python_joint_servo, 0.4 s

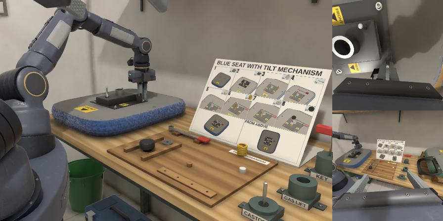R joints 28 -22 -22 100 44 95 79, 283 -345 416, 62 67 -41, 75 -66 5, 110. L joints 45 37 18 68 -30 68 87, 470 542 85, 0 0 -100, 94 34 0, 8. Torso joints 428. Base. Camera 248 -724 391, 24 93 -28, 97 -25 0
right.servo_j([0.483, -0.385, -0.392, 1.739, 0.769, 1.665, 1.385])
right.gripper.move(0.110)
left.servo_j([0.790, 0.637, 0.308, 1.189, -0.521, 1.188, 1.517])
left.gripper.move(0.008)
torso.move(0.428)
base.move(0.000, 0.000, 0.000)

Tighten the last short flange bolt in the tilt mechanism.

right.servo_j([0.483, -0.384, -0.393, 1.740, 0.769, 1.665, 1.384])
left.servo_j([0.868, 0.669, 0.463, 1.172, -0.623, 1.231, 0.771])
left.gripper.move(0.000)
